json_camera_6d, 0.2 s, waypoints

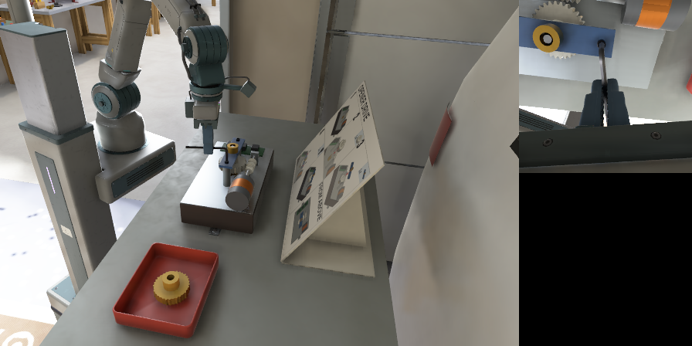R -115 -58 824, -5 83 55, 4 55 -83, 4. Base. Camera 573, 5 -83 -55
{"arm": {"position": [-0.115, -0.058, 0.824], "rotation": [0.998, 0.024, 0.059, 0.035, 0.551, -0.834], "gripper": 0.004}, "base": [0.000, 0.000, 0.000]}

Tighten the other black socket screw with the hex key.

{"arm": {"position": [-0.115, -0.064, 0.821], "rotation": [0.998, 0.024, 0.057, 0.035, 0.550, -0.834], "gripper": 0.000}, "base": [0.000, 0.000, -0.001]}
